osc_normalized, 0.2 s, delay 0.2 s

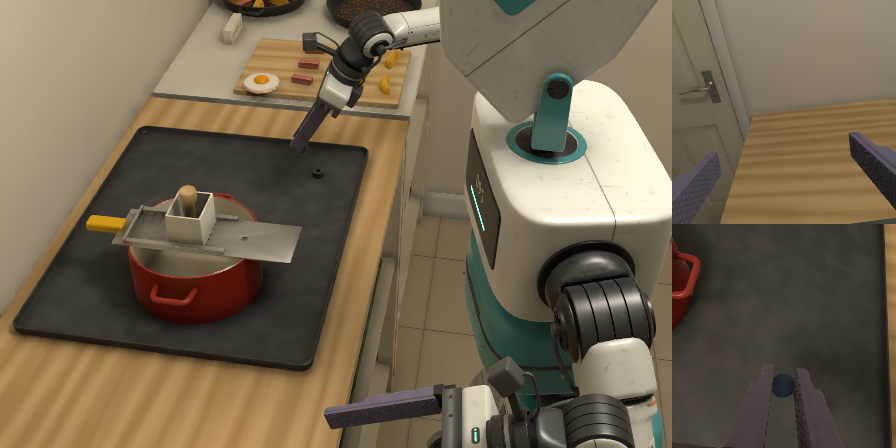R 382 -460 134, 48 -11 -87, -23 -97 0, 20. L 369 408 308, 93 -15 -33, -16 -99 -2, 128. Base. Camera 392 948 1054, -4 -78 -62, -100 6 0

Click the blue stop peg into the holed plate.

[0.109, 0.270, 0.070, 0.000, 0.000, 0.000, 1.00, 0.000, 0.000, 0.000, 0.000, 0.000, 0.000, -1.00, 0.000, 0.000, 0.000]
